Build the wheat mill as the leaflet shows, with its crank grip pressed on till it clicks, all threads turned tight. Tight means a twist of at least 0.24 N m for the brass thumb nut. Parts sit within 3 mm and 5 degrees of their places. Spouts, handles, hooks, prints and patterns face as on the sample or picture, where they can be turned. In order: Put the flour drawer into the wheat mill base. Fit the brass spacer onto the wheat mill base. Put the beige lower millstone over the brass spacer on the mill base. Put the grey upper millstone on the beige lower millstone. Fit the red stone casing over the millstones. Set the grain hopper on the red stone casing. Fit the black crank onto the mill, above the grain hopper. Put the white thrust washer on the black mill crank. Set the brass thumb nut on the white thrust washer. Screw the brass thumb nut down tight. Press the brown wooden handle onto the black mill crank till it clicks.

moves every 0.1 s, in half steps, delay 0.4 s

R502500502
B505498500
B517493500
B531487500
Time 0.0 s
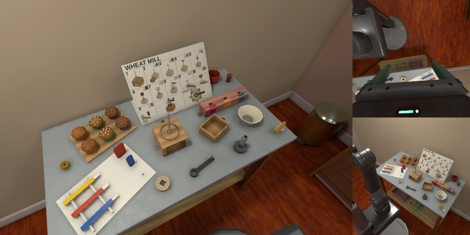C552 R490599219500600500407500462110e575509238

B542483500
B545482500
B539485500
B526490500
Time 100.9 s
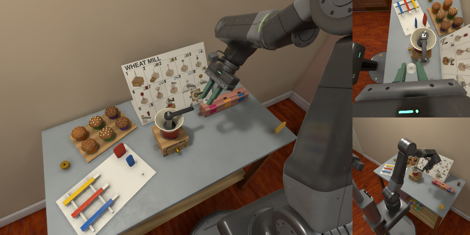C552 R518628365455584471446501584026e553521308

R446536493
R478536496
R498526498
R504516498
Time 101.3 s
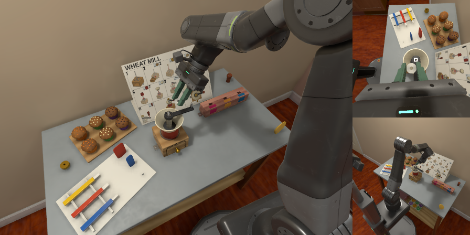C552 R491629361455584471446500584026e544523308

hold
hold
R502500498
hold
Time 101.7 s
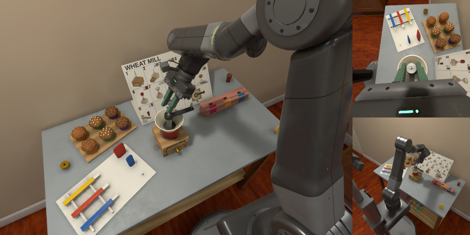C552 R488635361454584471447500584026e541525310

hold
hold
hold
R502498500
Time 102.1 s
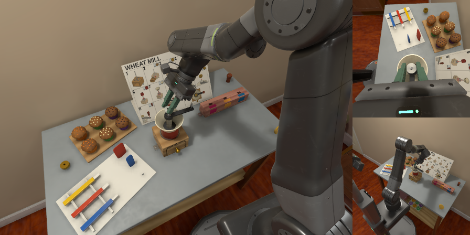C552 R488635361454584471446500584026e541525311

R504498500
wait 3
R500506498
R500512498
R500514498
R500514498
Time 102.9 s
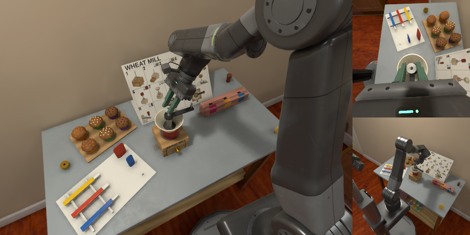C552 R489635361454584471446500584026e541525311

R500514498
R502514498
R502514498
R502514498500500500516
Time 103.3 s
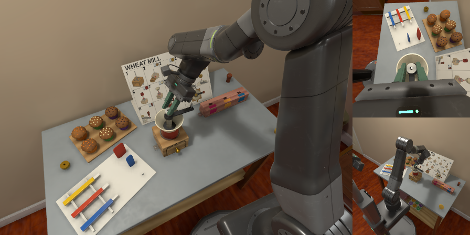C552 R488638361454584471446500584026e540526312

hold
hold
hold
hold
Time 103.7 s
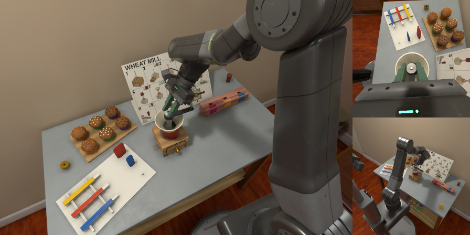C552 R488642361454584471446500584026e539528314

hold
hold
hold
R508486502
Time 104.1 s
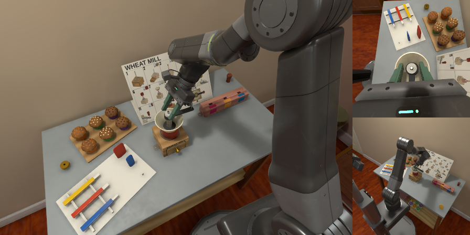C552 R488642361454584471446500584042e539528314

R510472506500496500500
R488472498502476500500
R458482487502454500514
R442498477502442498500
R440512475502438498500
R442518473502436498500
R446518475502436500500
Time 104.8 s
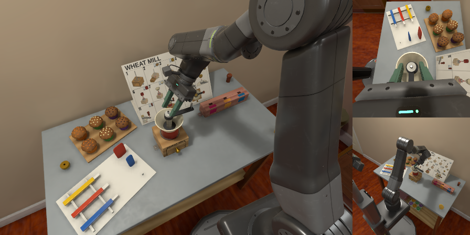C552 R487637361458584466436500577042e536529314

R450516479502438500500
R454516481502438500500
R456516481504438500500
R458514483504438500500
